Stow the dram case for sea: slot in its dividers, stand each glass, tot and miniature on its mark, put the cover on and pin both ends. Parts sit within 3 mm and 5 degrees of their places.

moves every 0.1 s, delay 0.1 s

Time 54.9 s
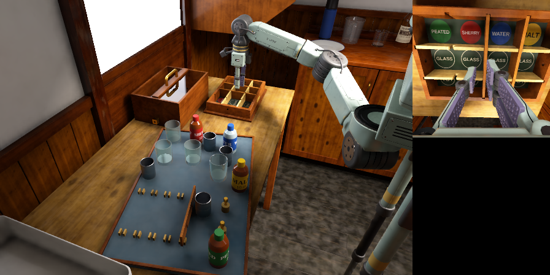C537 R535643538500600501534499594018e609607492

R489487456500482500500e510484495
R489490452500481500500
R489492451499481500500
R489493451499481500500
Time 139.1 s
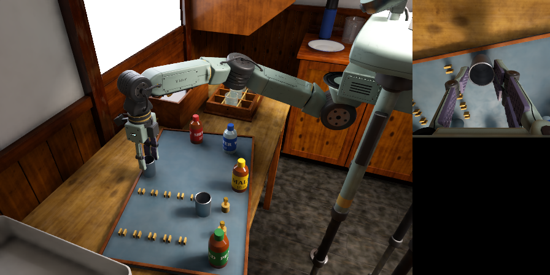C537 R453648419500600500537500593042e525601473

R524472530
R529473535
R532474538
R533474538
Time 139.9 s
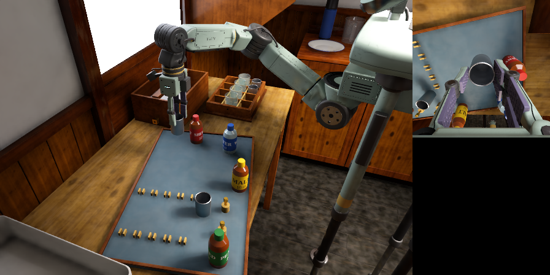C537 R479624449499600500537501593042e547586508

R533485539500501499500
R533492539
R533498540
R534501541
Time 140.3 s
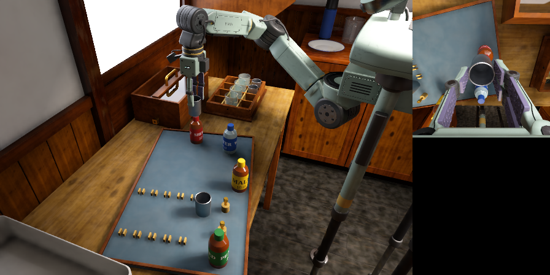C537 R491619463499600500538500593042e559584518

R535503542
R536505543
R536506543e541515528
R537507543
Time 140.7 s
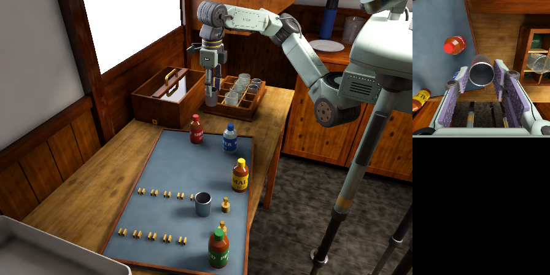C537 R506620481499600500538500593042e576587531

R536507543
R536507544
R536507544e550510513
R537507544e554505507
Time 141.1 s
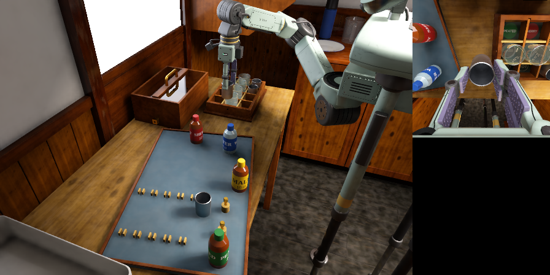C537 R521623499499600500537500593042e595594541

R537506543e552506504
R535507542e552502499
R533510540e547504497
R529514533e540504495
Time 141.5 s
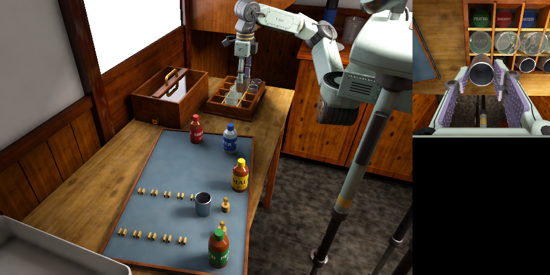C537 R537626517500600500538501593042e618596543

R518520521e530501494
R510524512e519502496
R504520505
R501513501
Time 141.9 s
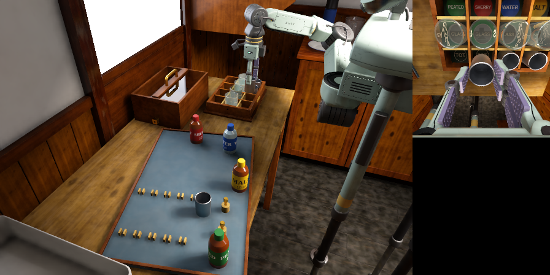C537 R546634527500600500537500593042e632598541

R500506499
hold
hold
R499501500
R499502500
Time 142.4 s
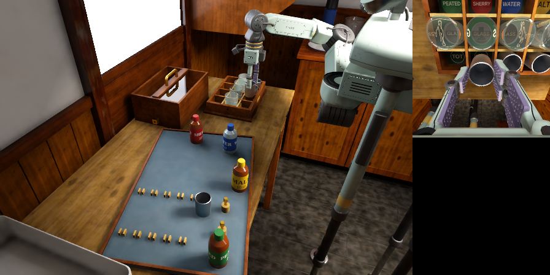C537 R546638528500600500538500593042e632600541

R499504500
R499507500
R500510500
R500512500
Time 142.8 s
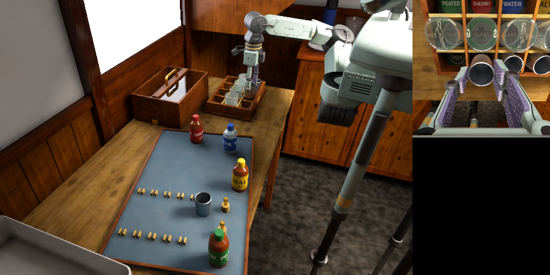C537 R546640528500600500538500593042e632600542

R500514500
R500516500
R500515500
R500512499
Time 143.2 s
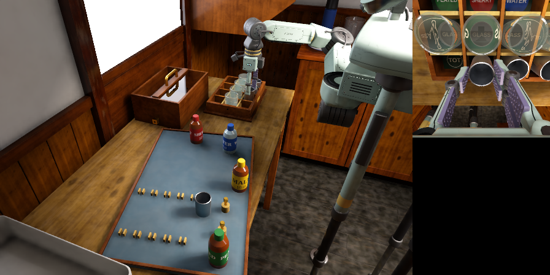C537 R546647528500600500538500593042e633604543

R500509500
R500505500
R500502500
hold
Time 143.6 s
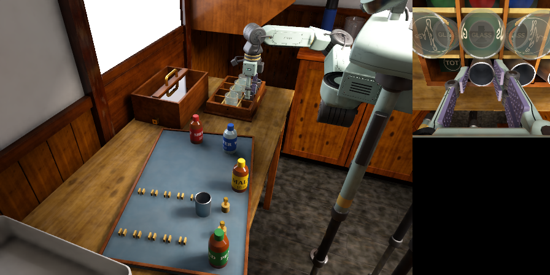C537 R546650528500600500538500593042e633605543

hold
R500501500500500500510
R500501500500500500508
hold
hold
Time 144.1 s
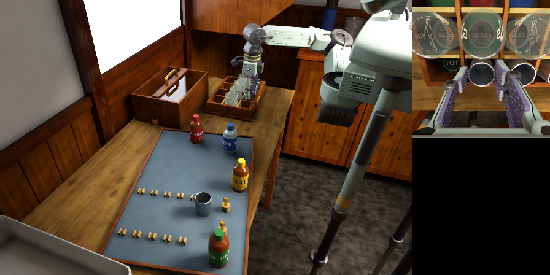C537 R546650528500600500538500593048e633605543

R500494500
R500485499
R496475494500500500505
R491470486
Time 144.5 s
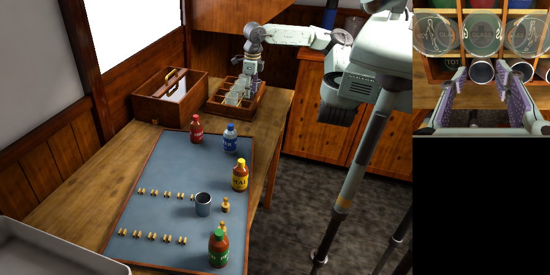C537 R546647528500600500538500593050e633604543

R485474475
R479482464
R475490457
R474494454
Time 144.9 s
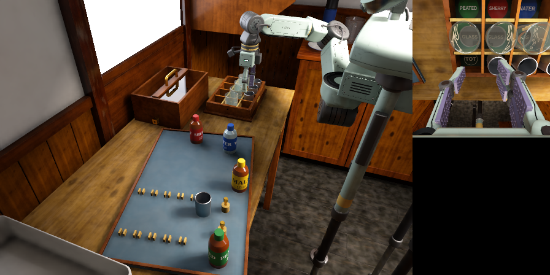C537 R540637518500600500538500593055e624595542

R475496454e455493499
R475496453e451501501
R475496452e451498496
R478496453e451501494
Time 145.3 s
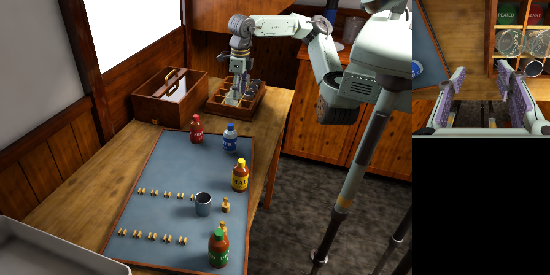C537 R528634497500600500538500593055e605591541

R478496451e451498489
R478496451e450499486
R480496452e450501483
R481496451e453500480
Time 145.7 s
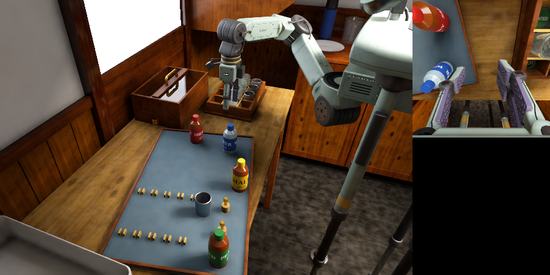C537 R518632474500600500538499593055e578590534

R482496452e453504478
R483495451e455502474
R484498452
R486500453e463500470
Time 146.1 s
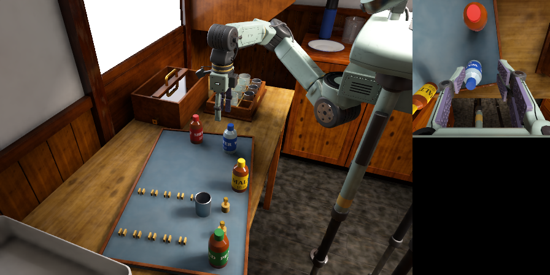C537 R511631456500600500538500593055e563590526

R487503451e460508468
R487508450e464506466
R487510449e469500462
R488510449e473498461
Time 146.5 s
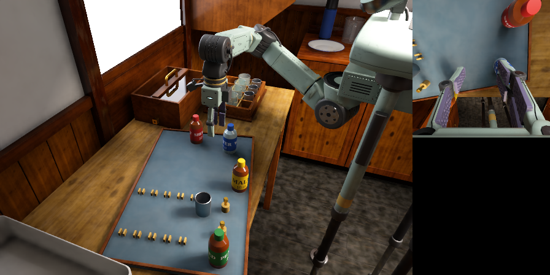C537 R505632435501600500538499593055e547591512

R489511448
R490511448
R491511448
R492511447
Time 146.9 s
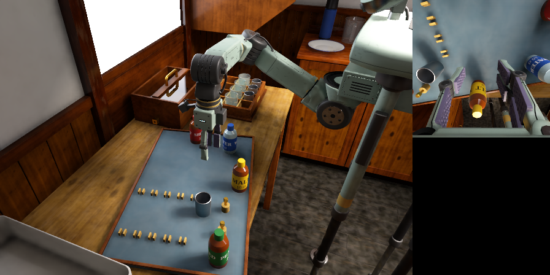C537 R500637410500600501538499593055e534591489

R493511448
R494511451
R495510457
R497508470
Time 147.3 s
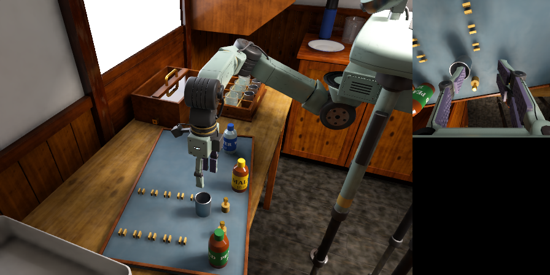C537 R497642388500600501538499593055e528593470

R498505482
hold
hold
hold
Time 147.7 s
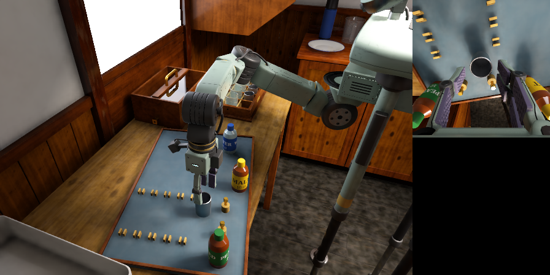C537 R496644381500600500538500593055e527594465

hold
R500504500
R500508500
R500512500
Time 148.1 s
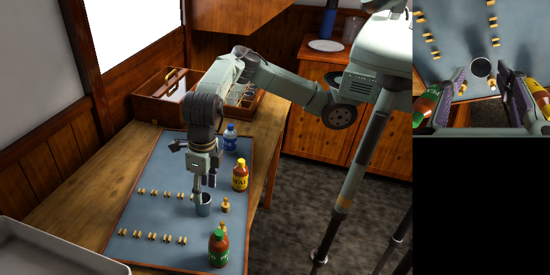C537 R496644382500600500538500593055e527594466

R500514499
R500513500
R500509500
hold
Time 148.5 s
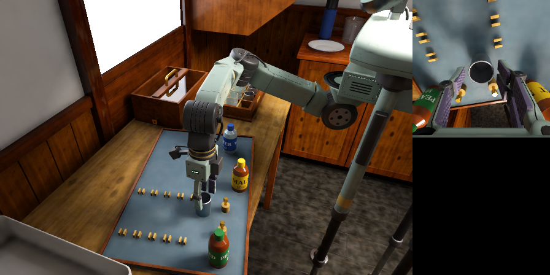C537 R496650381500600500538500593055e526596467

hold
R500500500500499500483
hold
hold
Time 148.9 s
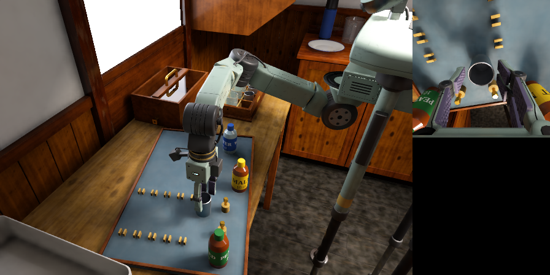C537 R496651382500600500537500593055e526596467

hold
hold
hold
hold
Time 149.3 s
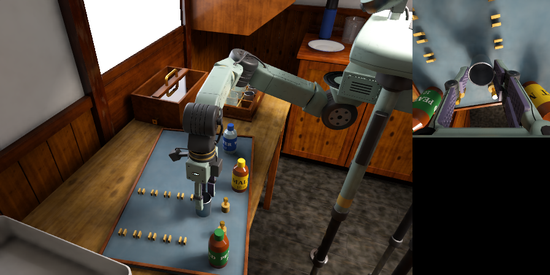C537 R496651382500600500537500593042e526596467

hold
R500493501
R501487504
R502480515
R503476527e507492524
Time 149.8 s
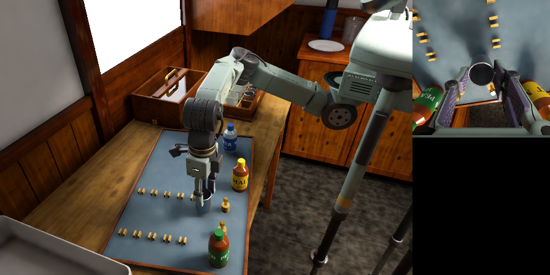C537 R497647383500600500537500593042e527595467

R505476539e506500534
R507478547e507505541
R508479551e511502544
R509479551
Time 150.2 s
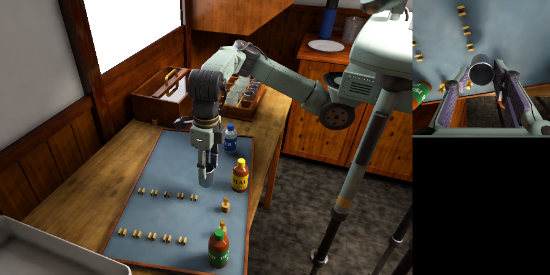C537 R499637400499600499537501593042e530594481

R509480550
R510480550
R511480549
R512480549
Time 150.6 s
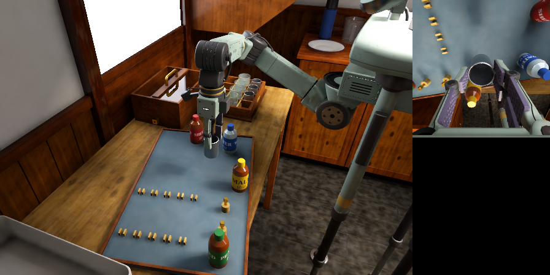C537 R503628421499600500537501593042e538592499

R512481548
R513482549
R514486548
R515491548
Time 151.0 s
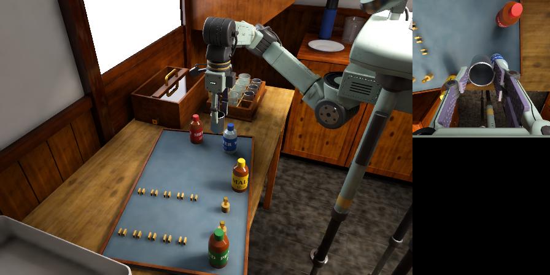C537 R509620442499600500537501593042e549591514

R516497547
R517502548e535508531
R518505550e542505531
R519507549500501499500e549498527
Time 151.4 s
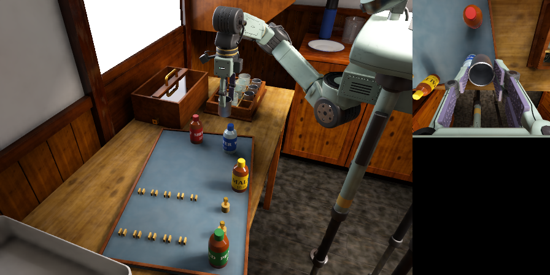C537 R516620463499600500537500593042e563594528

R520507548e548502524
R521507548e550504521
R522508549e551505518
R523508549e554502514
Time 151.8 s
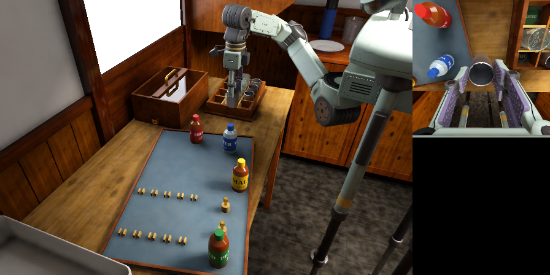C537 R526624486500600499538500593042e590596541

R524507547e553503510
R525508547e553501505
R522511542e548502502
R519515536e541501499
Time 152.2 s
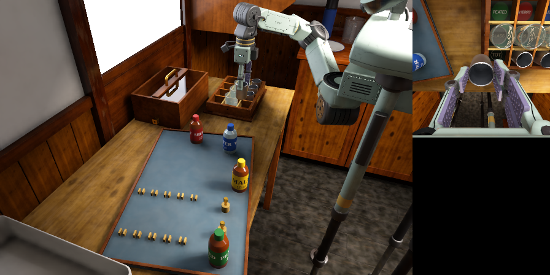C537 R536627506500600499538501593042e612597544

R513521523e531500498
R507523512e519502499
R502520504
R500513501
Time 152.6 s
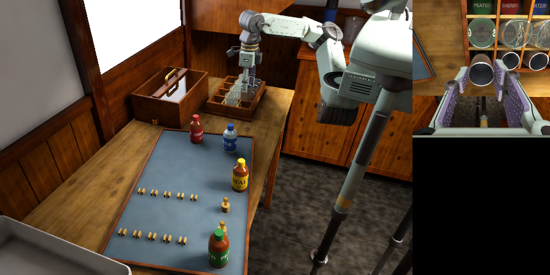C537 R540636512500600500538500593042e621598543

R500506500
hold
hold
R500501500
R500502500
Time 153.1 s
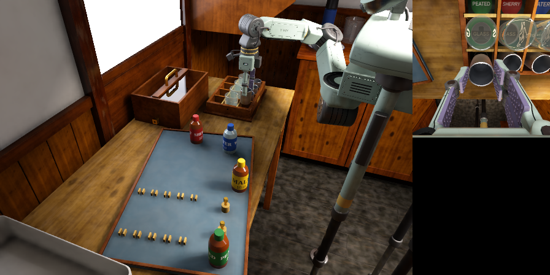C537 R540638512500600500538500593042e622599544

R500505500
R499507500
R499509500
R500511500
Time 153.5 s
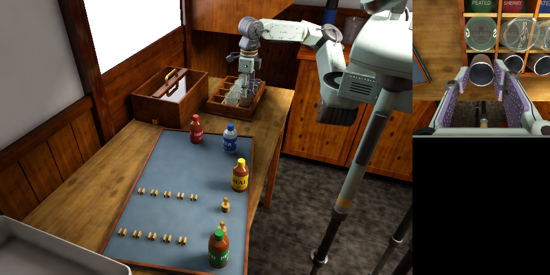C537 R539641513500600500538500593042e622601544

R501514500
R500516500
R500516500
R500513499
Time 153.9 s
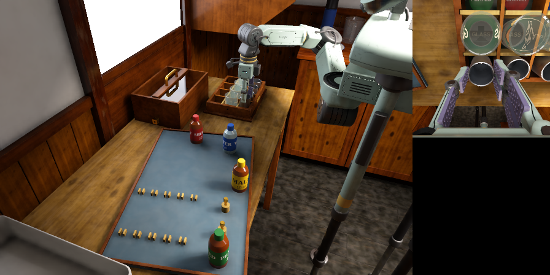C537 R540647513500600500538500593042e622603545

R500509500
R500505500
hold
hold
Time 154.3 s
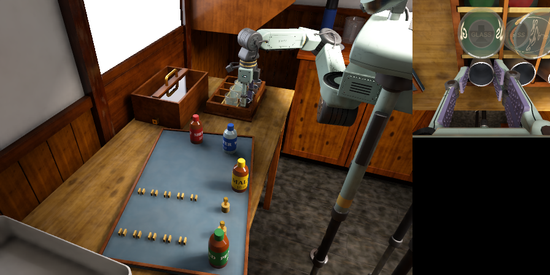C537 R540650512500600500538500593042e622605545

R500501500500500500510
R500501500500500500508
hold
hold
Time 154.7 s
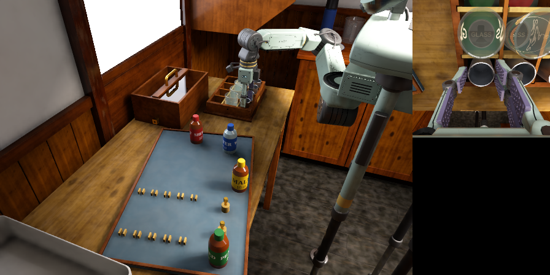C537 R540651512500600500538500593050e622605545

R500494500
R500483499
R496475494500500500485
R491471486
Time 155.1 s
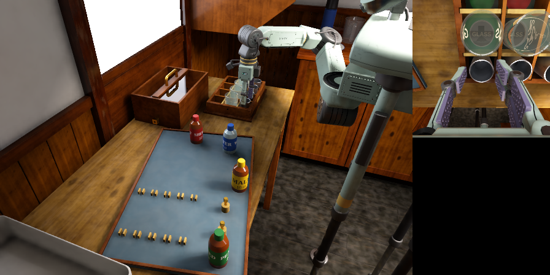C537 R539644511500600500538500593047e621601544

R485475474
R479483463
R477490456
R477492452e457483491
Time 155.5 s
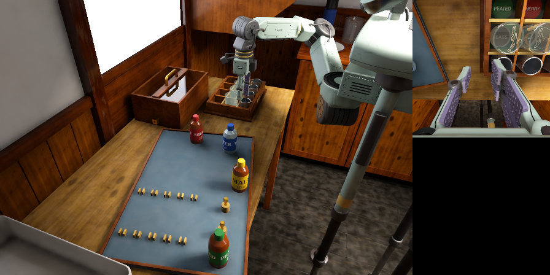C537 R532637499500600500538500593035e612594542

R479491450e450495493
R482491449e450498491
R485492448e448502488
R488492447e453496483
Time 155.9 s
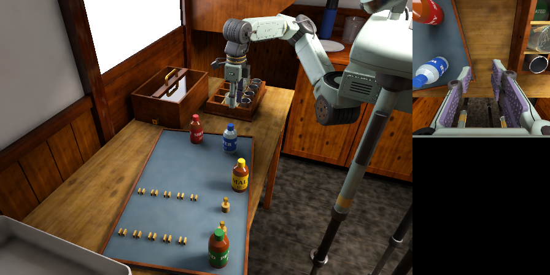C537 R524633478500600500538499593035e592590538

R490493449e455498481
R493495451e457500479
R495498457e466498480
R497501469e476499485
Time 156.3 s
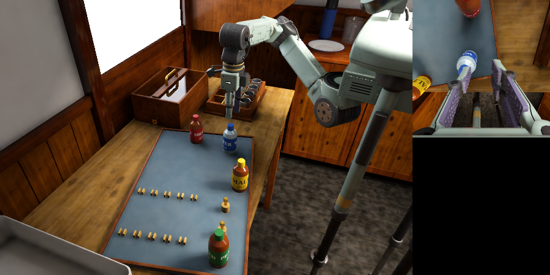C537 R520630456500600501538499593035e571589530

R499501481e483504492
R500501493
hold
hold
